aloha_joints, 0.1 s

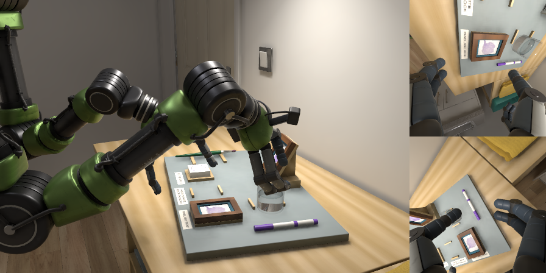R joints 5 13 113 40 -79 115, 641 -190 1021, 50 3 -87, -42 -86 -27, 54, tips 0 -36 133, 12 35 135, -12 35 135. L joints -41 -3 126 -29 -67 -138, 475 -43 981, 35 -23 -91, 93 3 35, 115, tips 0 67 146, 12 -65 147, -12 -65 147. Torso joints 639. Base. Camera 384 -812 1310, 17 94 -30, 98 -18 -2
[-0.712, -0.046, 2.191, -0.513, -1.176, -2.400, 0.91, 0.000, 0.067, 0.146, 0.012, -0.065, 0.147, -0.012, -0.065, 0.147, 0.086, 0.226, 1.976, 0.699, -1.372, 2.004, 0.43, 0.000, -0.036, 0.133, 0.012, 0.035, 0.135, -0.012, 0.035, 0.135, 0.639, 0.000, 0.000, 0.000]

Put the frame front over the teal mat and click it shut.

done
